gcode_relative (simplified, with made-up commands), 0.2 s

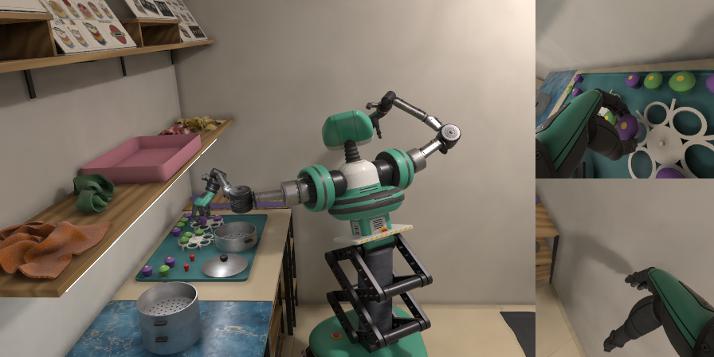R 419 -325 343, 1 0 -100, 100 0 1, 96, tips 15 -12 123, 21 106 124, 4 106 125, -13 107 122, -28 104 102. L 513 595 64, 0 1 -100, 27 -96 -1, 35, tips 15 -20 124, 24 -71 125, 7 -70 125, -10 -42 57, -22 -41 52. Base. Camera -1439 1053 885, 88 -36 -31, -41 -91 -8

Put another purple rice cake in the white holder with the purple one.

T2 G91 G1 X-0.3 Y0.4 Z-0.4 A-0.2 B-0.1 C0.3 S20.8
